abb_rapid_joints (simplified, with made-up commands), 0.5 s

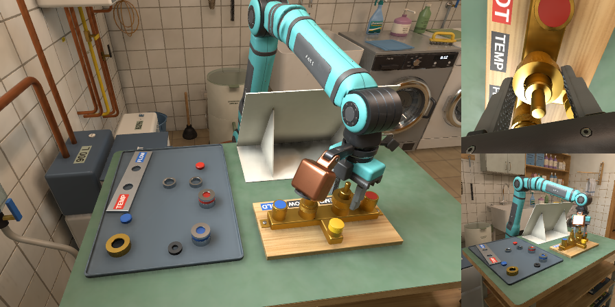R joints -8 9 93 0 77 74, 743 101 917, 0 0 -100, 91 42 0, 51. Base. Camera 1201 -222 1392, -81 10 -58, 12 99 0
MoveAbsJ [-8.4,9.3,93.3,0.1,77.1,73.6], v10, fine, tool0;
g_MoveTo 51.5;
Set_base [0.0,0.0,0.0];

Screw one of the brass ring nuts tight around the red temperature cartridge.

MoveAbsJ [-8.5,9.4,93.3,-0.1,77.1,141.8], v10, fine, tool0;
g_MoveTo 32.1;
Set_base [0.1,-0.2,0.0];
